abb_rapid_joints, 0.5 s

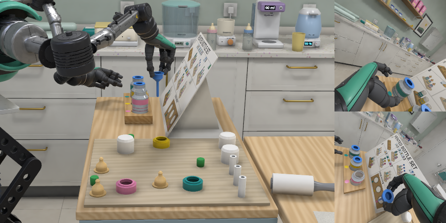R joints 90 89 -76 121 82 -65 22, 450 -325 206, 1 -1 -100, 97 22 1, 35, tips 15 22 125, 24 72 126, 6 72 125, -10 42 59, -22 40 53. L joints 108 4 -137 113 -156 92 39, 504 -5 90, 80 -48 -36, -51 -86 -1, 66, tips 15 -6 124, 24 -87 126, 6 -87 125, -10 -40 66, -22 -39 60. Torso joints 316. Base. Camera -542 -1703 642, 57 76 -32, 80 -59 2
T_ROB_R: MoveAbsJ [90.2,88.5,-75.8,121.1,82.0,-64.7,21.9], vmax, fine, tool0;
T_ROB_R: g_MoveTo 35.0;
T_ROB_R: Set_thumb [15.0,21.9,124.7];
T_ROB_R: Set_index [23.7,71.8,125.7];
T_ROB_R: Set_middle [6.4,72.0,125.3];
T_ROB_R: Set_ring [-10.0,41.8,58.8];
T_ROB_R: Set_little [-21.7,40.4,53.5];
T_ROB_L: MoveAbsJ [108.1,3.5,-137.4,113.0,-155.6,92.0,38.6], vmax, fine, tool0;
T_ROB_L: g_MoveTo 65.9;
T_ROB_L: Set_thumb [15.0,-6.3,124.4];
T_ROB_L: Set_index [23.7,-86.9,125.6];
T_ROB_L: Set_middle [5.8,-87.5,125.1];
T_ROB_L: Set_ring [-10.0,-40.2,66.3];
T_ROB_L: Set_little [-21.7,-39.3,59.7];
Set_torso [316.1];
Set_base [0.0,0.0,0.0];

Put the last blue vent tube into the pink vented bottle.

T_ROB_R: MoveAbsJ [96.4,71.7,-83.3,119.0,81.9,-63.2,22.3], vmax, fine, tool0;
T_ROB_R: g_MoveTo 20.2;
T_ROB_R: Set_thumb [15.8,25.3,124.3];
T_ROB_R: Set_index [23.7,69.8,124.7];
T_ROB_R: Set_middle [6.4,71.9,124.3];
T_ROB_R: Set_ring [-9.9,41.0,62.8];
T_ROB_R: Set_little [-21.1,39.8,56.9];
T_ROB_L: MoveAbsJ [108.1,3.5,-137.4,113.1,-155.6,92.1,38.6], vmax, fine, tool0;
T_ROB_L: g_MoveTo 66.4;
T_ROB_L: Set_thumb [15.2,-6.0,124.4];
T_ROB_L: Set_index [23.6,-87.1,125.6];
T_ROB_L: Set_middle [5.8,-87.7,125.1];
T_ROB_L: Set_ring [-10.1,-40.2,65.8];
T_ROB_L: Set_little [-21.4,-39.3,59.3];
Set_base [-0.1,-0.1,0.0];
